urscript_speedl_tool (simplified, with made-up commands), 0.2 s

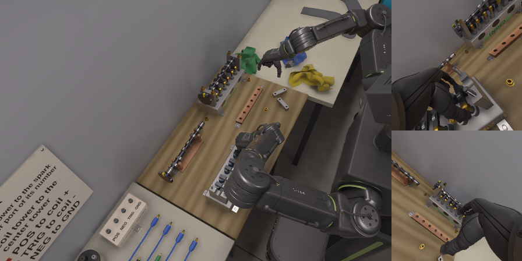R 207 837 815, 0 100 -1, -85 1 53, 49, tips 13 -3 105, 12 81 105, 6 36 62, -8 34 55, -18 32 50. L 99 1002 572, 2 100 0, 85 -1 -52, 39, tips 12 -4 105, 12 -74 105, 5 -37 52, -9 -35 47, -18 -35 43. Base. Camera 1108, -8 83 55, 99 10 0

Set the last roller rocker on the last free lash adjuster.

right: speedl(in_tool([0.000, 0.000, 0.000, 0.00, 0.00, 0.00]), a=5)
right: rq_move(98)
right: set_thumb([0.000, 0.000, 0.000])
right: set_index([0.000, 0.000, 0.000])
right: set_middle([0.000, 0.000, 0.000])
right: set_ring([0.000, 0.000, 0.000])
right: set_little([0.000, 0.000, 0.000])
left: speedl(in_tool([-0.002, 0.001, 0.005, 0.00, 0.00, 0.00]), a=5)
left: rq_move(181)
left: set_thumb([0.000, 0.000, 0.000])
left: set_index([0.000, 0.000, 0.000])
left: set_middle([0.000, 0.000, 0.000])
left: set_ring([0.000, 0.000, 0.000])
left: set_little([0.000, 0.000, 0.000])
set_base([0.000, 0.000, 0.00])
